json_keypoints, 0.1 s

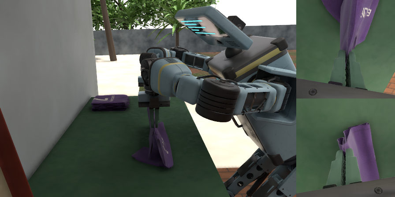R 489 -222 155, 0 -1 -100, -100 0 0, 3. L 475 209 180, 0 0 -100, -100 1 0, 4. Base. Camera 496 1131 539, 0 -96 -27, -100 1 -3
{"right": {"points": [489.2, -221.3, 274.5, 500.3, -222.0, 154.5, 477.1, -222.0, 154.6]}, "left": {"points": [475.1, 209.6, 299.8, 463.4, 209.4, 179.8, 487.1, 209.1, 179.8]}, "base": [0.0, 0.0, 0.000]}

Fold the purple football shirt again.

{"right": {"points": [477.7, -221.4, 283.1, 487.0, -222.1, 163.1, 467.0, -222.1, 163.2]}, "left": {"points": [462.5, 210.0, 309.1, 452.2, 209.9, 189.1, 472.4, 209.7, 189.1]}, "base": [0.1, 0.0, 0.000]}
